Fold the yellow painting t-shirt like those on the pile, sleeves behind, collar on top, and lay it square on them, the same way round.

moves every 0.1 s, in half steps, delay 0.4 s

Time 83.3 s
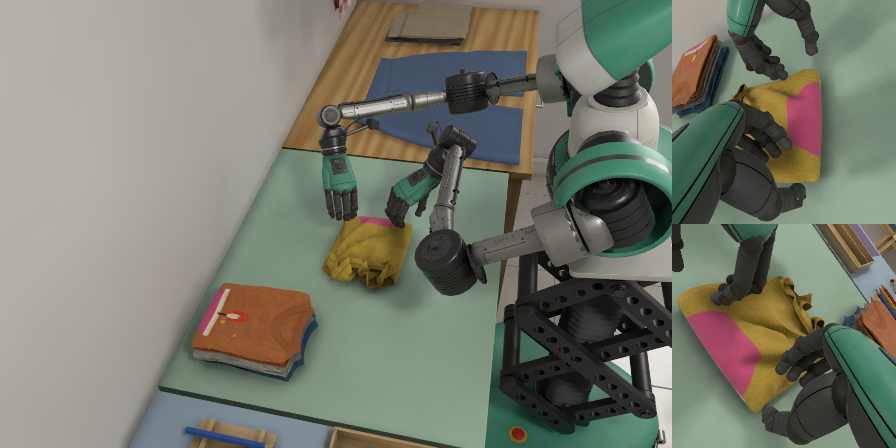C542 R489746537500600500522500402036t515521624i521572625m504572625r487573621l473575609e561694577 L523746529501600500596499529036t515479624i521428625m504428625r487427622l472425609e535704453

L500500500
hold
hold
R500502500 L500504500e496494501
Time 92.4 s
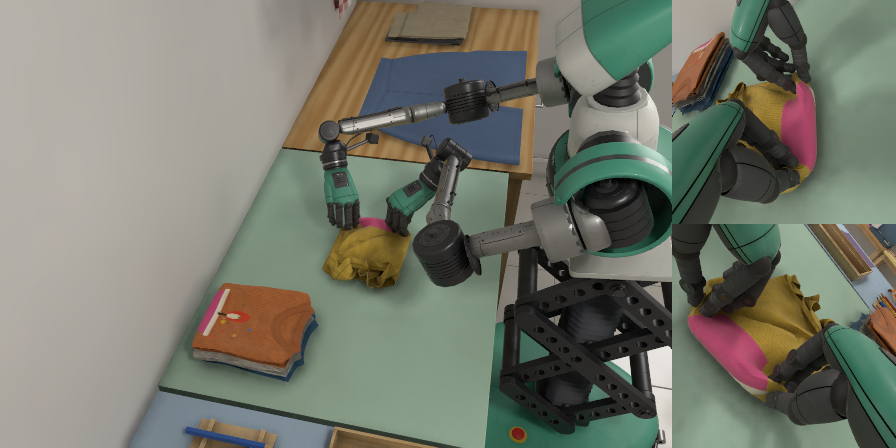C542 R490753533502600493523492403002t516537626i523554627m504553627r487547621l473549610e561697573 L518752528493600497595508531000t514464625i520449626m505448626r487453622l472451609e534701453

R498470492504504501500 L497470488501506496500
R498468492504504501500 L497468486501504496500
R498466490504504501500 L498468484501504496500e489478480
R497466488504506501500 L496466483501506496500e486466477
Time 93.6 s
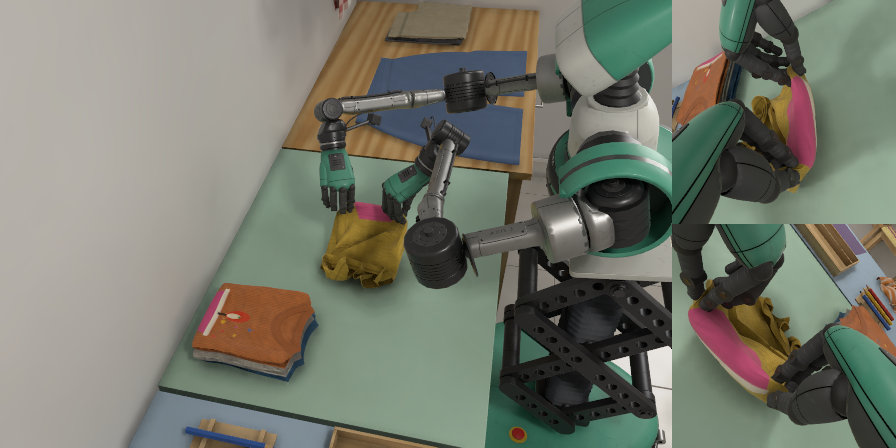C542 R488733527501600500513500401002t516537626i522554627m504553627r487547621l473549610e559692575 L517733518500600500598500520000t514464625i520449626m505448626r487453622l472451609e527684440

R498464474500510500500 L495466462498510500500
R500466475500512500500 L493466465498510500500
R501468477500512500500 L494468466500510500500
R501480487 L499480478
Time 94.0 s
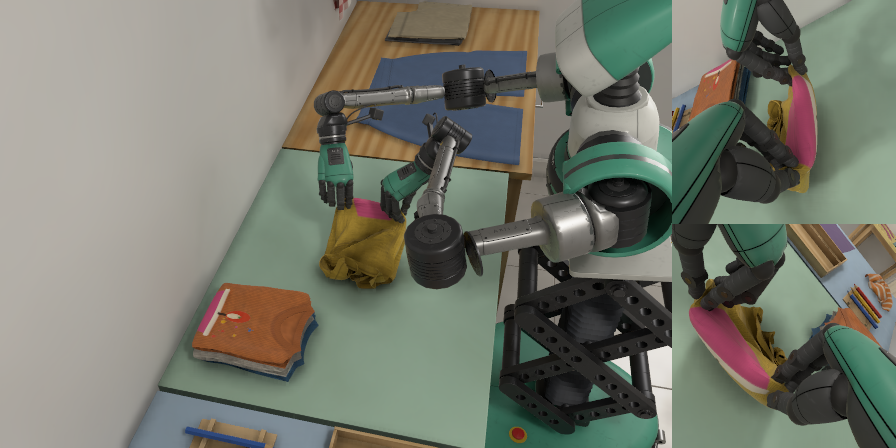C542 R488726522501600500507500400002t516537626i522554627m504553627r487547621l473549610e558690575 L516726511500600500599500515000t514464625i520449626m505448626r487453622l472451609e527678431

L500490490
R500498500 L500498500
hold
hold
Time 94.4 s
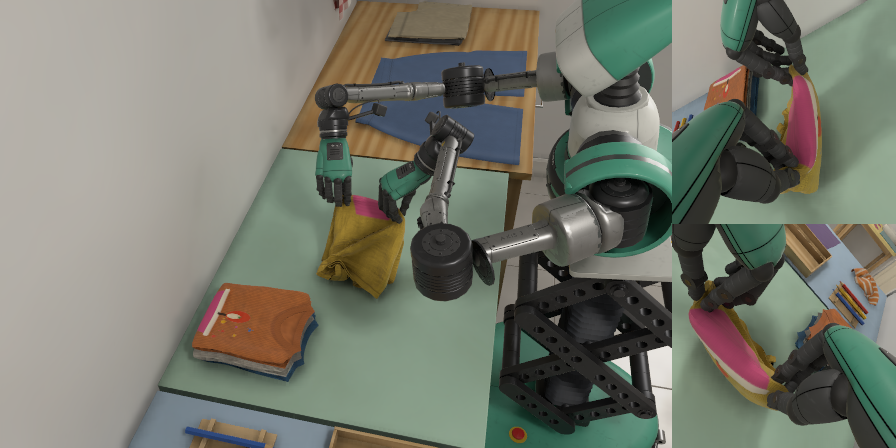C542 R488720518501600500500500400002t515537626i522554627m504553627r487547621l473549610e558688574 L515720505500600500600500509000t514464625i520449626m505448626r487453622l472451609e529675423

hold
hold
hold
hold
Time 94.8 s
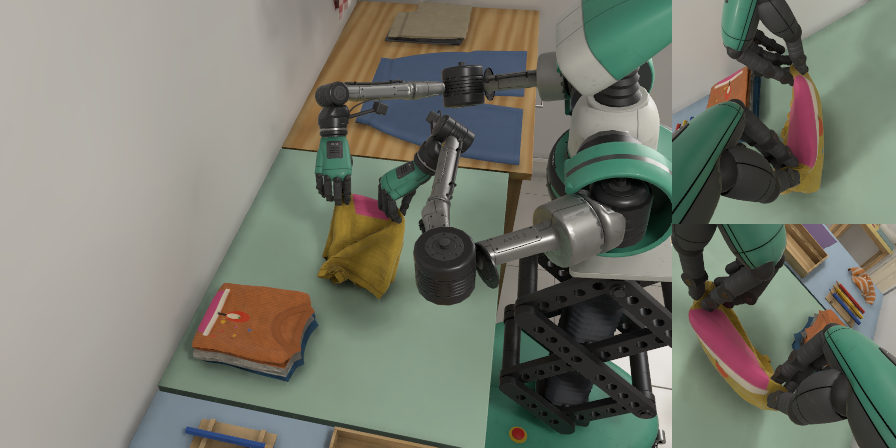C542 R488720517501600500500500400002t515537626i522554627m504553627r487547621l473549610e558688574 L515719505500600500600500509000t514464625i520449626m505448626r487453622l472451609e529675423

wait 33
R502484491500506502500 L499484486500506500500
R502468481500512502500 L497470470500510500500
R502458473500516502500e500484508 L494462460500514500500
R504462472500516502500 L494464458500514500500
R505468476500516500500 L494468460500514500500
R505470478498516500500 L493470463500516500500e528480444
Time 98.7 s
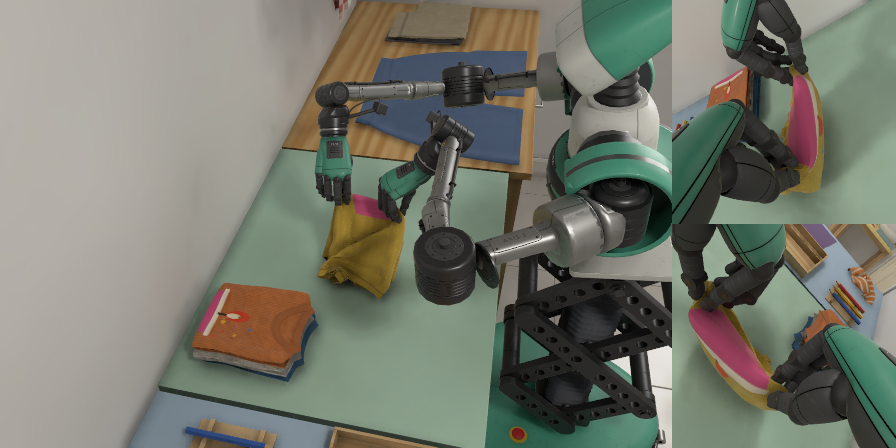C542 R488718517500600500498500400002t515537626i522554627m504553627r487547621l473549610e558688575 L515718503500600500600500506000t514464625i520449626m505448626r487453622l472451609e530674419

R505472478498516500500 L493472463500516500500
R505474480498518500500 L493474463500516500500
R508476482500520500500 L493476463500518500500
R509478486500522500500 L492478465500522500500
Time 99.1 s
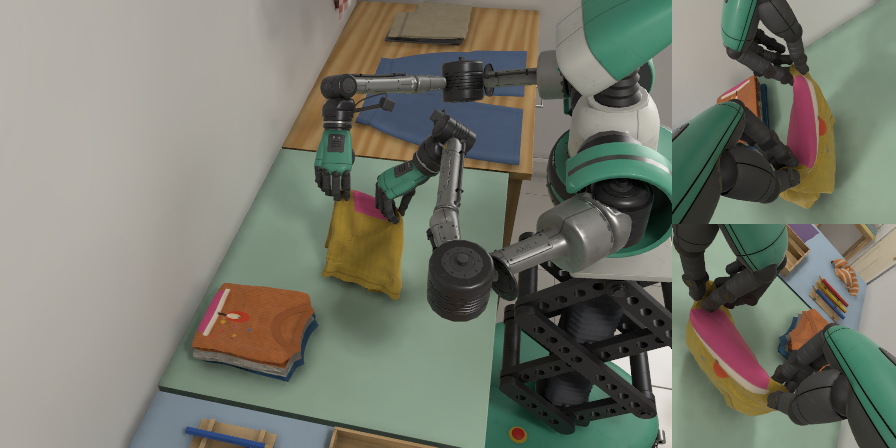C542 R488710511500600500485500401002t515537626i522554627m504553627r487547621l473549610e557685576 L513710494500600500600500495000t514464625i520449626m505448626r487453622l472451609e535670408

R511480487500524500500 L490478465500524500500
R514480488500526500500 L490480467500524500500
R516480488500528500500 L490480467500524500500
R518482489500528500500 L489482470500526500500
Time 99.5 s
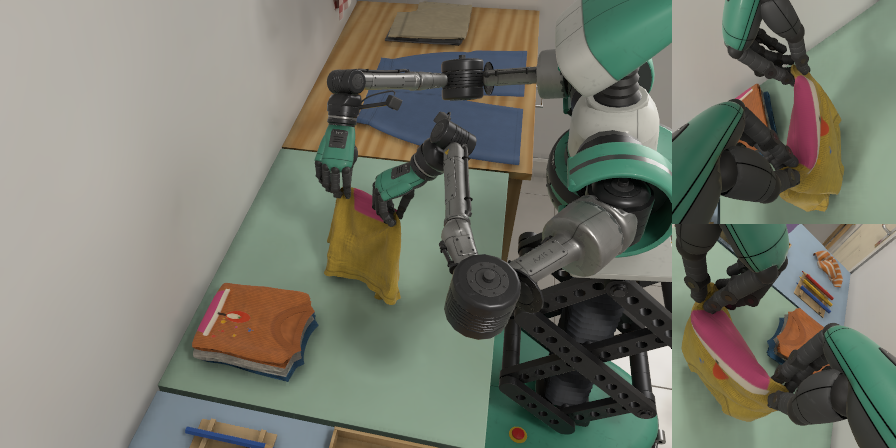C542 R490706507499600500474500404002t515537626i522554627m504554627r487547621l473549610e558684577 L512706488500600500599500484000t514464625i520449626m505448626r487453622l472451609e542668398

R518484491500530500500 L487484470500528500500
R518486491500530500500 L487488472500528500500
R518488491500530500500 L488490474500526500500
R518492491500528500500 L489492478500526500500
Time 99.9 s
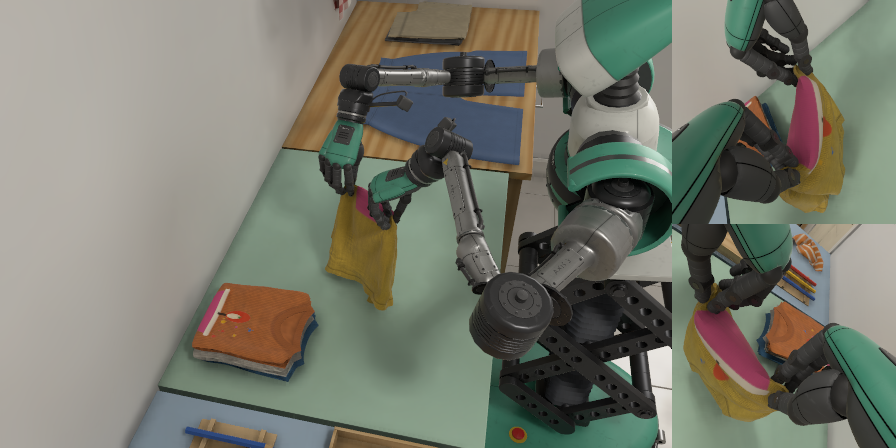C542 R492702505500600500456500410002t514537625i522554627m504554627r487547621l473549610e559684580 L510702481500600500595500467000t515464625i520449626m505448626r487453622l472451609e550668389

R518494491500528500500 L489494482500526500500
R518498491500526500500 L490496484500526500500
R521500493500526498500 L490500486500524500500
R521500493500526498500 L490500486500522500500
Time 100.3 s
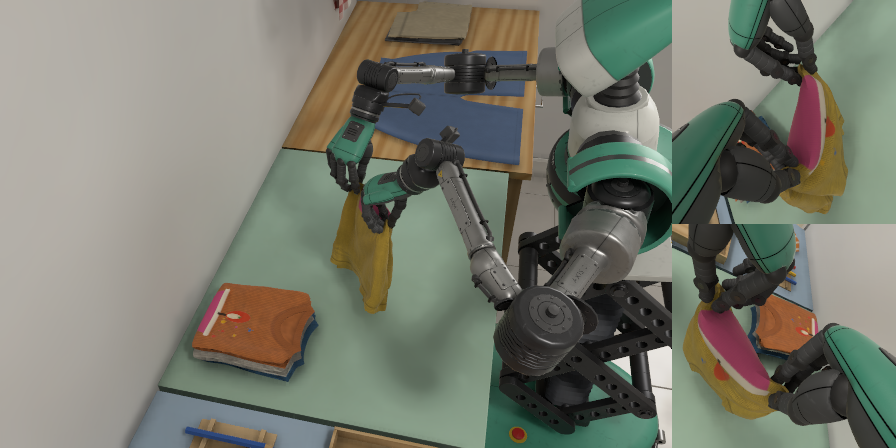C542 R496699503499600500437500423002t514537625i522554627m504554627r487547621l473549610e560684582 L507700475500600500585500448000t515464625i520449626m505449626r487453622l472451609e556667384

R519498493500526500500e501492506 L491500488500522500500
R519498493500524500500 L491498490500522500500
R519500493500522500500 L492498492500522500500
R518500491500522500500 L492500492500520500500
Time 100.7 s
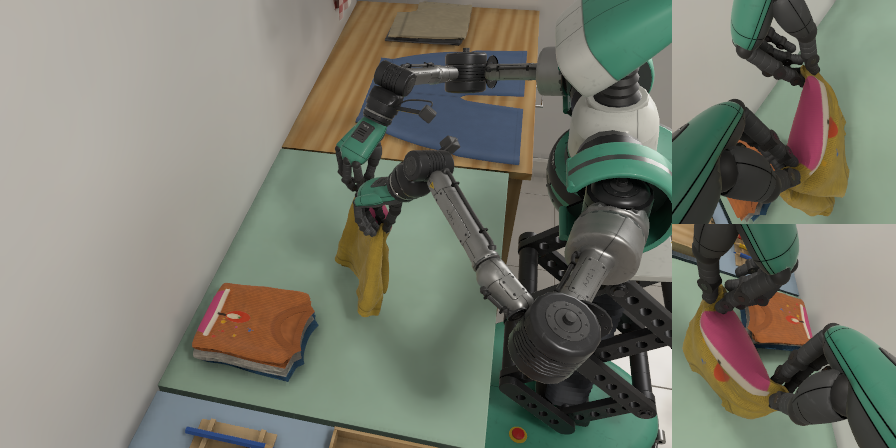C542 R500699502500600500425500434002t514537625i522554626m504554627r487547621l473549610e560684583 L505699473500600500576500436000t515464625i520449626m505449626r487453622l472451609e560668382

R518500491500522500500 L492500494500518500500
R517498492500520500500 L493500496500516500500
R515498494500518500500 L495498497500516500500
R513498495500516500500 L495498497500514500500
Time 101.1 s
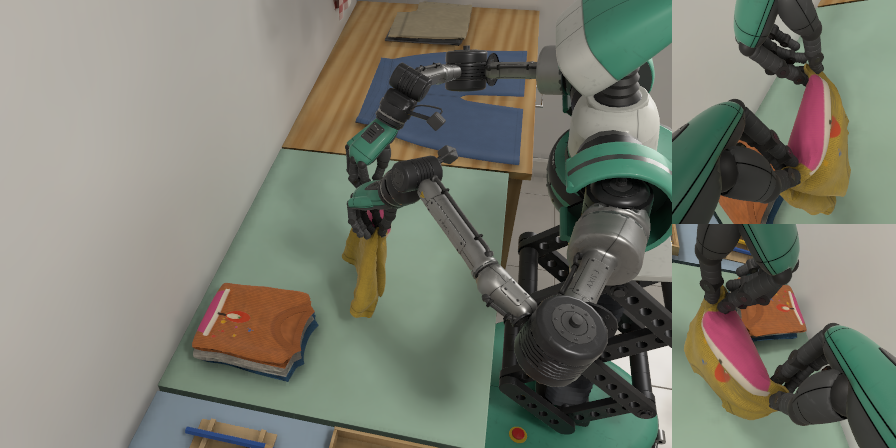C542 R503699500499600500415499447002t513537625i522554626m504554627r487547621l473549610e560683583 L503699470500600500566500425000t515464625i520449626m505449625r487453622l472451609e561668381

R513500495500514500500 L495498497500514500500
R511500495502512500500 L496500499500512500500
R507500496502508500500t506534484
L500500500
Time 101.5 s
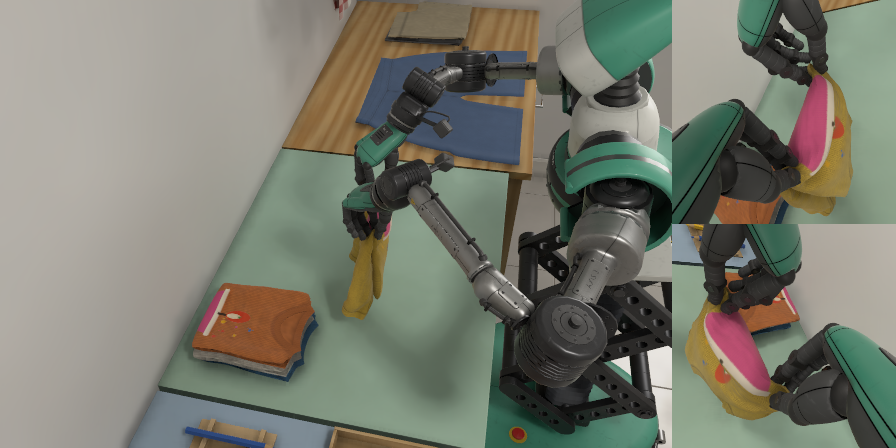C542 R507699499499600500408499461002t513537625i522554626m504554627r487547621l473549610e560683582 L502699469500600499555500417000t515464625i520449626m505449625r487453622l472451609e561668381

hold
hold
hold
hold
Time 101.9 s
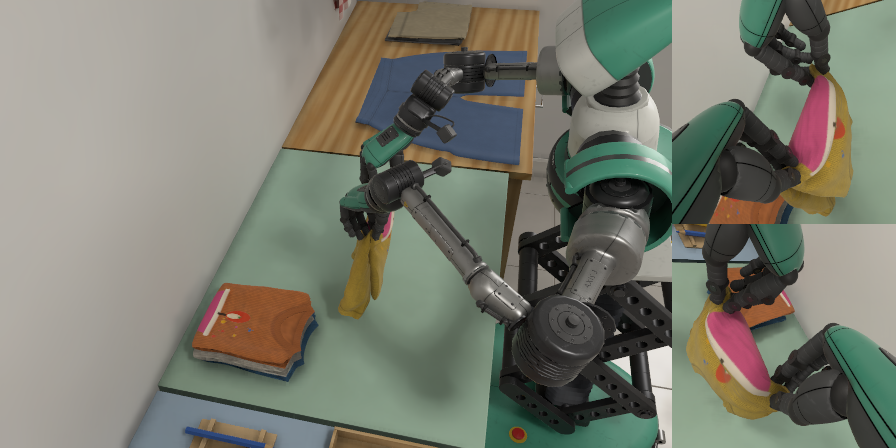C542 R508699498499600500406500467002t513538625i522554626m504554627r487547621l473549610e559682581 L501699469500600500551500414000t515464625i520449626m505449625r487453622l472451609e560668381

hold
hold
hold
hold
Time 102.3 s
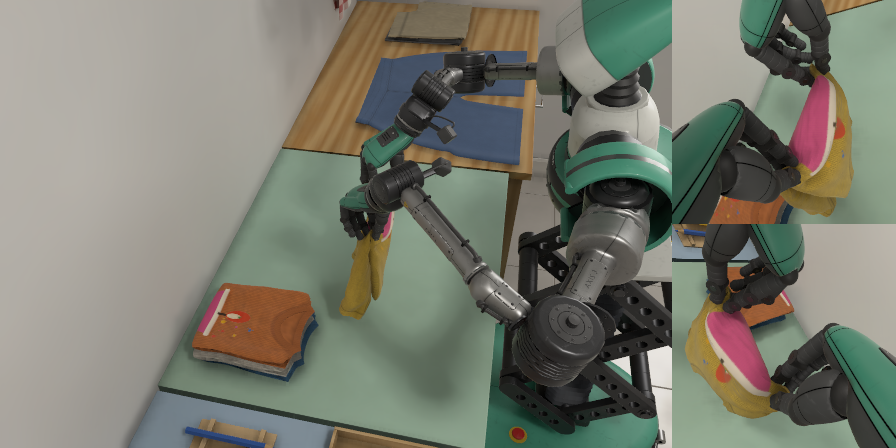C542 R508699498499600501406500467002t513538625i522554626m504554627r487547621l473549610e559682581 L501699469500600500551500414000t515464625i520449626m505449625r487453622l472451609e560668381

hold
hold
hold
hold
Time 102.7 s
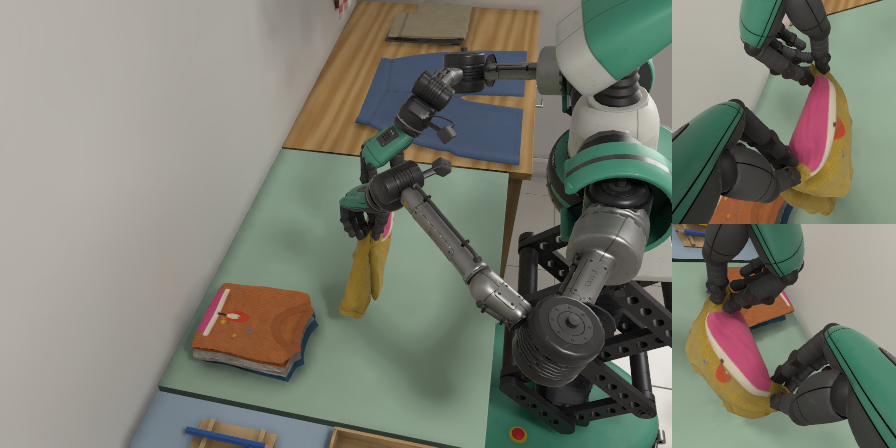C542 R508699498499600501406500467002t513538625i522554626m504554627r487547621l473549610e559682581 L501699469500600500551500414000t515464625i520449626m505449625r487453622l472451609e560668381

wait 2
B500504501
B500513503
B501527505
R498500492500500500500 B501539507
R497500488 B502548509
B501553511
B502553511
B501548510
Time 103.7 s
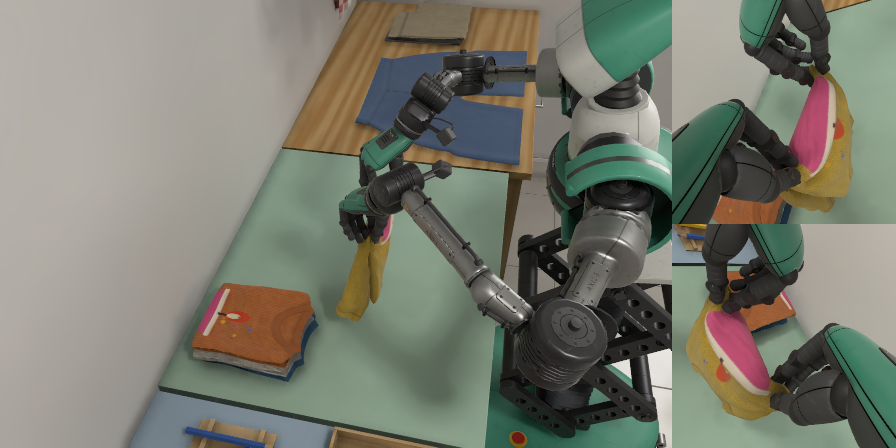C542 R507699492499600500406499466002t513538625i522554626m504554627r487547621l473549610e556682571 L500699463499600499552499414000t515464625i520449626m505449625r487453622l472451609e559668372

B501539508
B501528506
B501515503
hold
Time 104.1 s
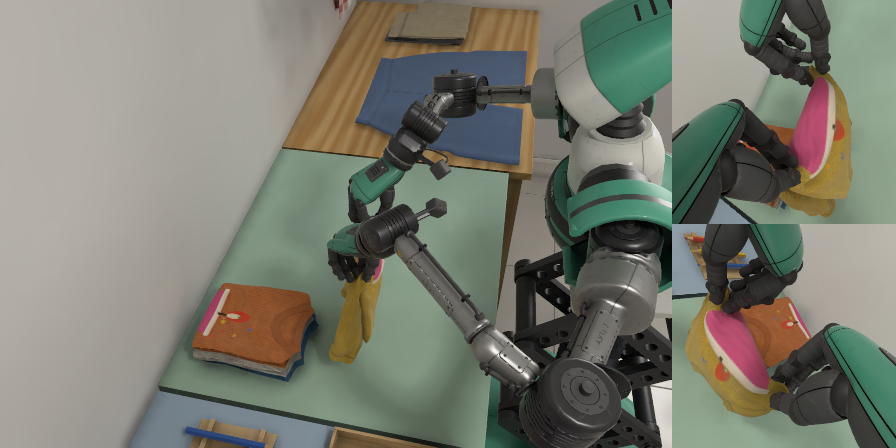C542 R501699466499600500407499463002t513538625i522554626m504554627r487547621l473549610e548682549 L495699437500600500554500416000t515464625i520449626m505449625r487453622l472451609e557668350

hold
hold
hold
hold
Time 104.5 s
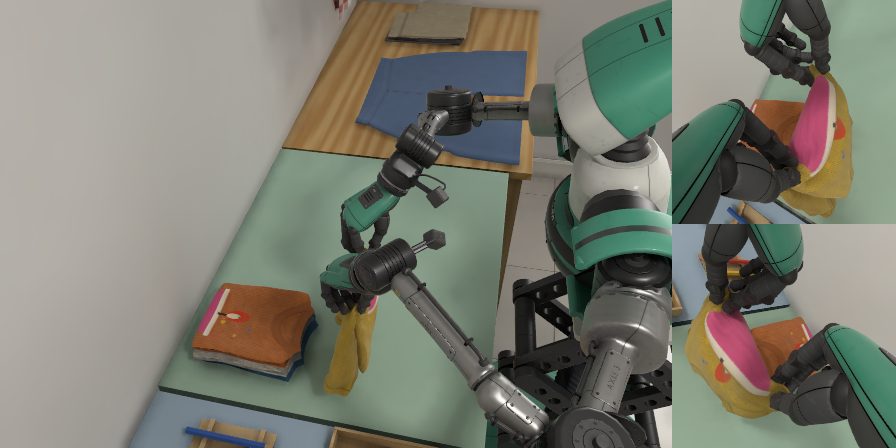C542 R499699454499600501408500462002t513538625i522554626m504554627r487547621l473549610e545682541 L493699425500600500556500417000t515464625i520449626m505449625r487453622l472451609e557668342

hold
hold
hold
hold
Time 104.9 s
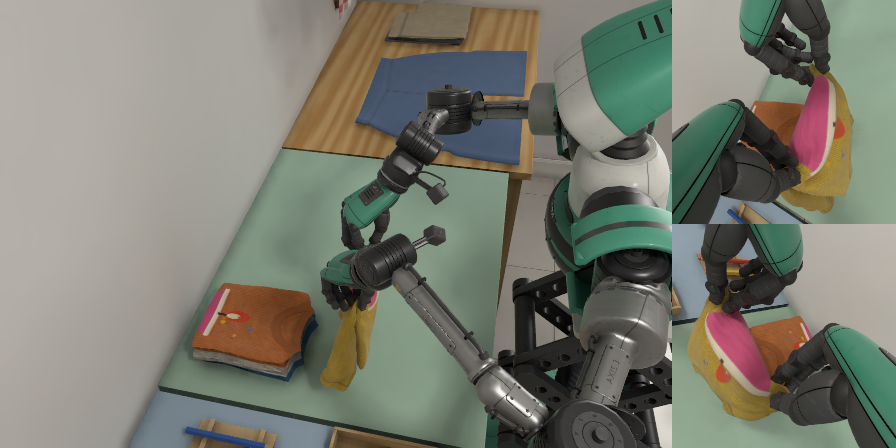C542 R499699456499600500408499462002t513538625i522554626m504554627r487547621l473549610e545682541 L494699426500600500556500417000t515464625i520449626m505449625r487453622l472451609e557668342

hold
hold
hold
hold
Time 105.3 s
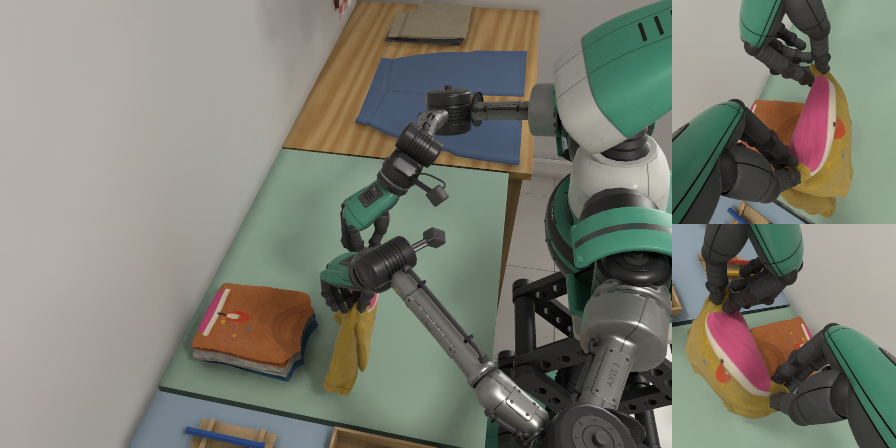C542 R499699456499600500408499462002t513538625i522554626m504554627r487547621l473549610e545682541 L494699426500600499555500417000t515464625i520449626m505449625r487453622l472451609e557668342

hold
hold
hold
hold
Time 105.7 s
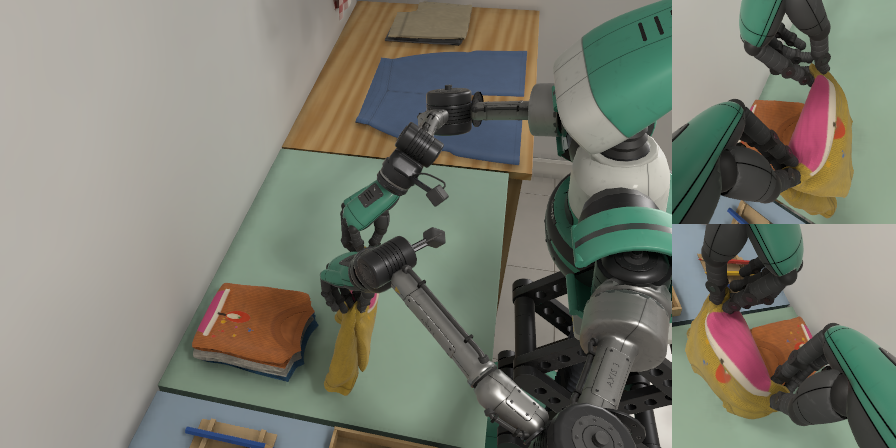C542 R499699456499600500408499462002t513538625i522554626m504554627r487547621l473549610e545682541 L494699426500600500556500417000t515464625i520449626m505449625r487453622l472451609e557668342

hold
hold
hold
hold
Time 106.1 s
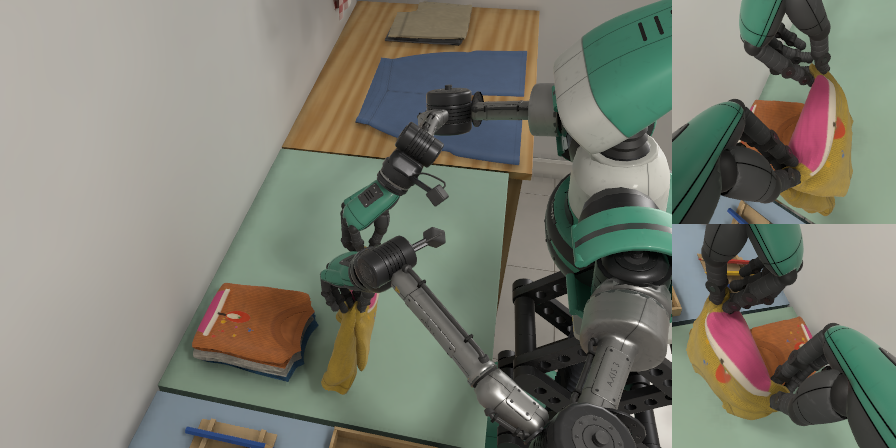C542 R499699456499600500408499462002t513538625i522554626m504554627r487547621l473549610e545682541 L494699426500600500556500417000t515464625i520449626m505449625r487453622l472451609e557668342

hold
hold
hold
hold
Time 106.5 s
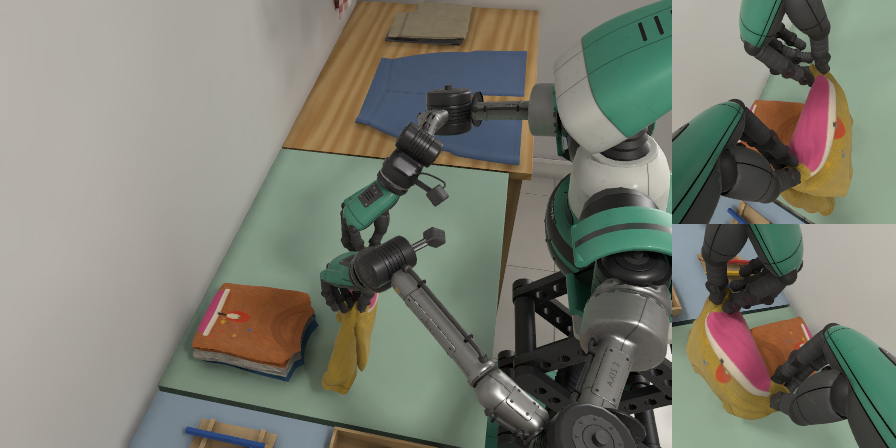C542 R499699456499600500408499462002t513538625i522554626m504554627r487547621l473549610e545682541 L494699426500600500556500417000t515464625i520449626m505449625r487453622l472451609e557668342

hold
R498494502 L498494502
R496490503 L494490503
R493484505 L493484505502500502500
R493484505 L491484506
R491482506 L491482506
R491482506500502502500 L489482506
R489480508 L487480507500500502500
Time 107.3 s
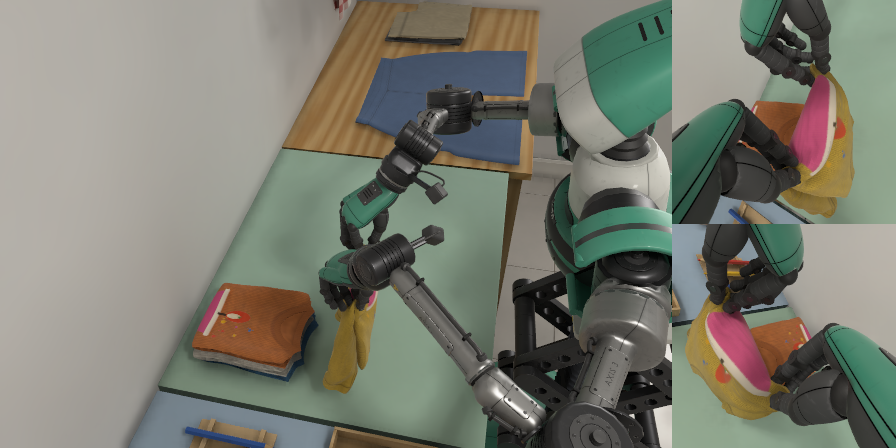C542 R498698456499600500408499462002t513538625i522554626m504554627r487547621l473549610e545682541 L493698427500600500556500417000t515464625i520449626m505449625r487453622l472451609e556668342

R487480508 L487480508
R485480509500500502500 L485480509500500502500
R485480509 L483482509500500502500
R483482509500500502500 L481482510501500504500
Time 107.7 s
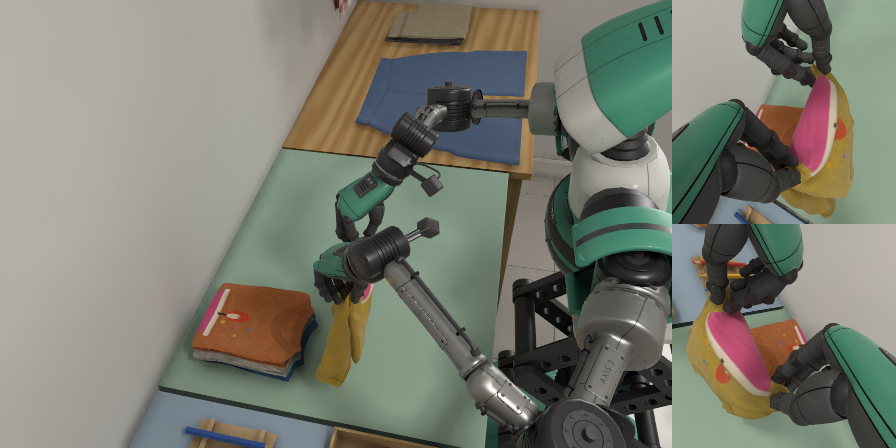C542 R496694457498600500407499462002t513538625i522554626m504554627r487547621l473549610e545680541 L490694428499600501556501417000t515464625i520449626m505449625r487453622l472451609e553668344

R482482512500502502500 L479482510
R480484512501502504500 L479484510501500504500
R480486512 L478486512
R478488510503500504500 L476488513501500504500
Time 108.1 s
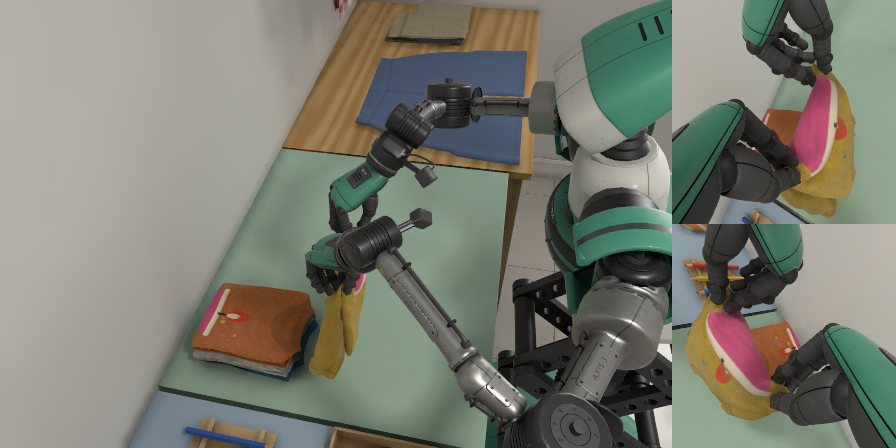C542 R492690459497600500407498462002t513538625i522554626m504554627r487547621l473549610e544678541 L486690430497600501555503417000t515464625i520449626m505449625r487453622l472451609e550667346

R474490511503500504500 L472490513501500504500
R472494513501500504500 L470492514501498504500
R468494516501500504500 L468494514501498504500
R466494516501500506500 L464494517501498506500
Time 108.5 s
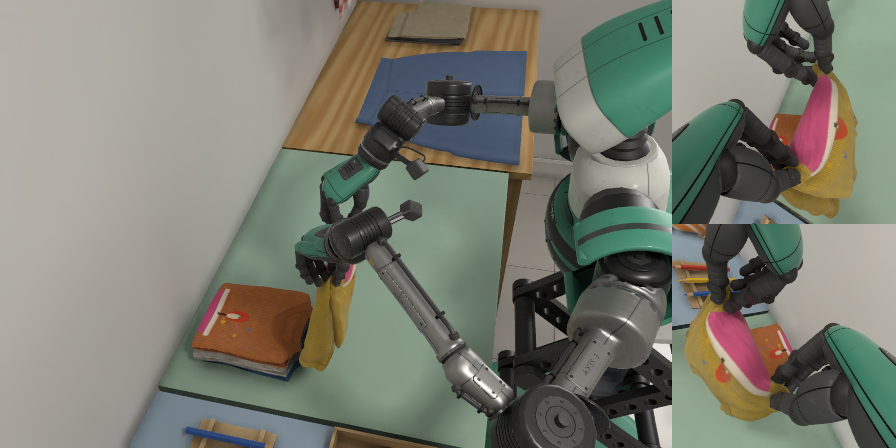C542 R488687462495600502407496463002t513538625i522554626m504554627r487547621l473549610e544676541 L482687433495600502555504417000t515464625i520449626m505449625r487453622l472451609e546667349

R464494515 L462496515501498506500
R464496515501500504500 L464496515501498506500
R465498511501500506500 L463498511
R467504508 L465504509501500506500e486496515
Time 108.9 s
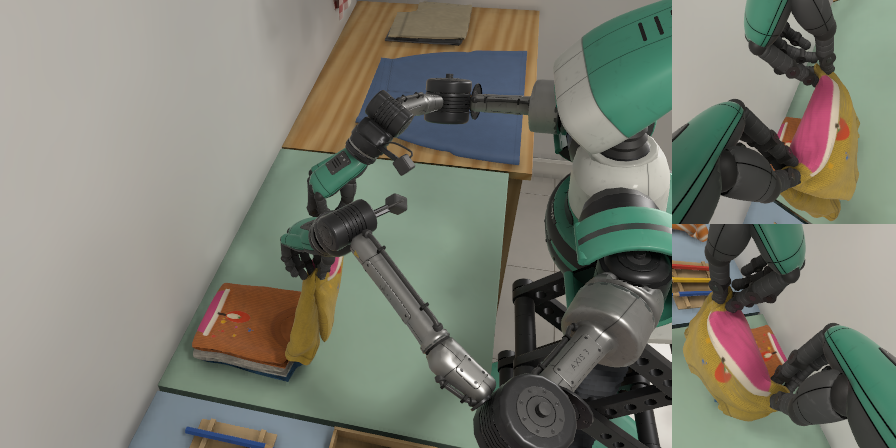C542 R481686465492600502407493463002t513538625i522554626m504555627r487547621l473549610e544676541 L475686436492600502556506417000t515464625i520449626m505449625r487453622l472451609e542667353

R468514504501500506500 L466514504501500506500
R468524502 L468524502501500506500
R469532500501500506500 L469534500501500504500
R467536500 L469536500501500506500
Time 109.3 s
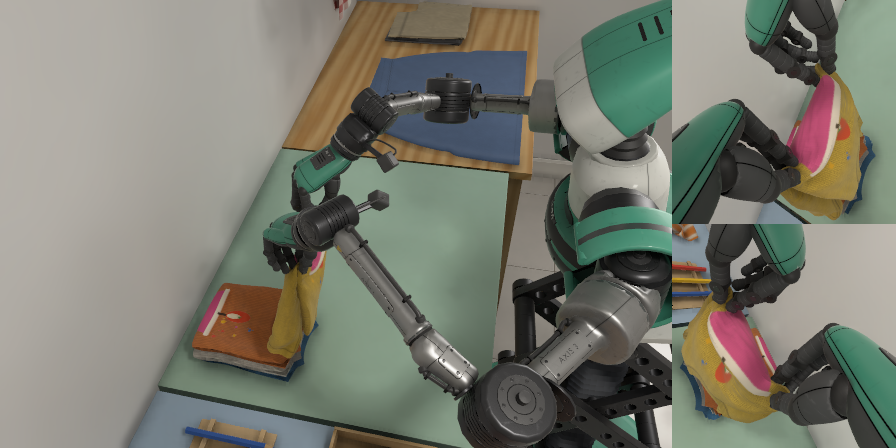C542 R475686467490599503408491463002t513538625i522554626m504555627r487547621l473549610e544675540 L468686438490599503556508418000t515464625i520449626m505449625r487453622l472451609e538667357

R469538500501500506500 L469538498
R470536502501500506500 L469536500501500506500
R470534502501500506500 L470534502503500506500
R468532502501502504500e499506494 L470532502503500506500
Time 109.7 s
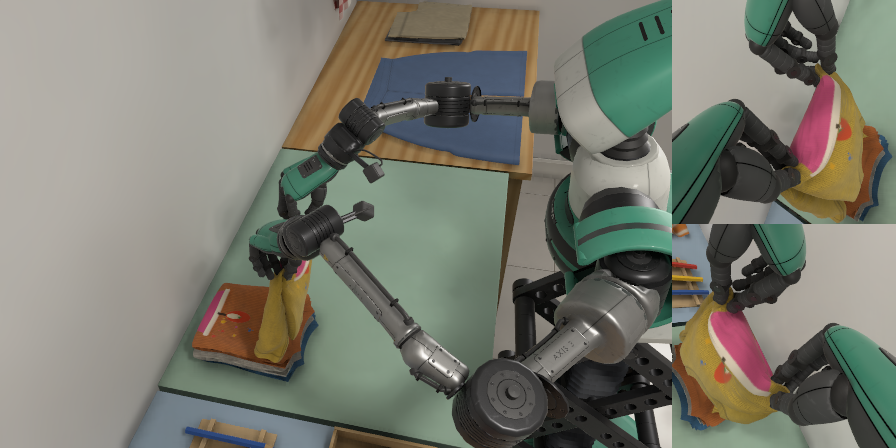C542 R468692467487599503408489463002t513538625i522554626m504555627r487547621l473549610e544678539 L461692438486599503556510418000t515464625i520449626m505449625r487453622l472451609e536669358

R468530502501500506500 L467532500501500506500
R470530502501500506500 L468532502
R470532502501500506500 L470530502501500506500
R470532504501500506500m501487493 L470532504501500506500
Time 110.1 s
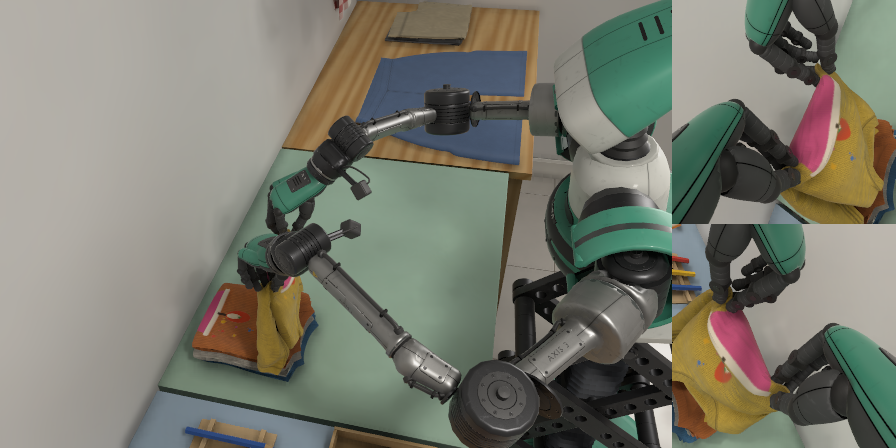C542 R461700467483599504408486463002t513538625i522554626m504555627r487547621l473549610e544680537 L455699438483598505556513418000t515464625i520449626m505449625r487453622l472451609e535672360

R472530503 L474530501501500506500
R484518501501500504500 L482518503
hold
R500498500 L500498500
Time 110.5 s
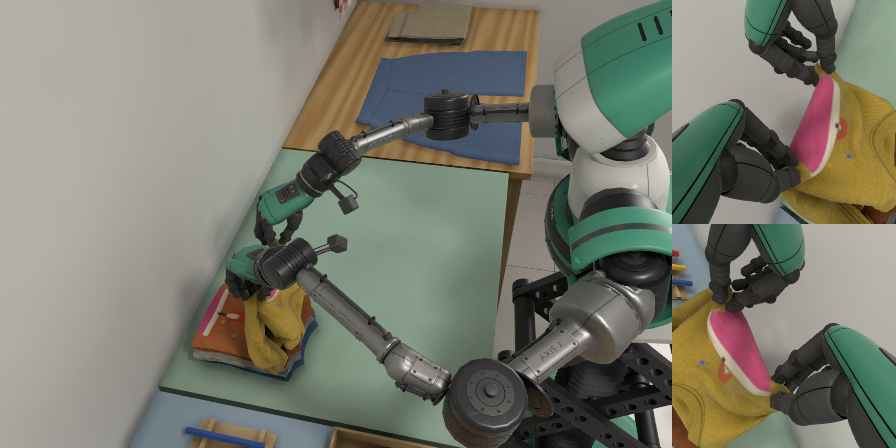C542 R454707468479598505409483462002t513538625i522554626m504555627r487547621l473549610e543682535 L447707438479598505555516418000t515464625i520449626m505449625r487453622l472451609e533675363

hold
hold
hold
hold
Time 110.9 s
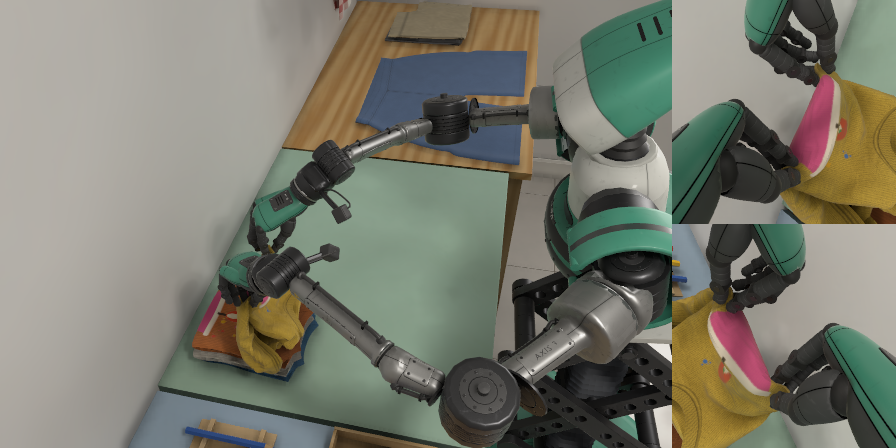C542 R452709468478597505409482462002t513538625i522554626m504555627r487547621l473549610e543683534 L446709438478597505555516418000t515464625i520449626m505449625r487453622l472451609e533676364

hold
R502492500 L502492500
R504484499 L504484499
R506478499498500498500 L506476499500498498500e500484498
R508476499 L506474499
R508472499500502498500 L508472499500500498500
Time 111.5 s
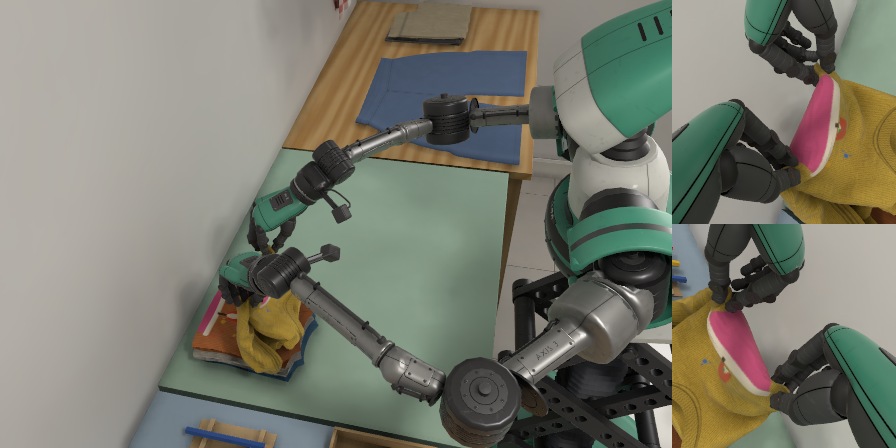C542 R453708468478597505409482462002t513538625i522554626m504555627r487547621l473549610e543683534 L446708438478597505555516418000t515464625i520449626m505449625r487453622l472451609e533676364

R510470498 L510472498
R513468495500500498500 L511470496500500498500
R516468497499500496500 L515468495
R518466497499500496500 L518466497499500496500
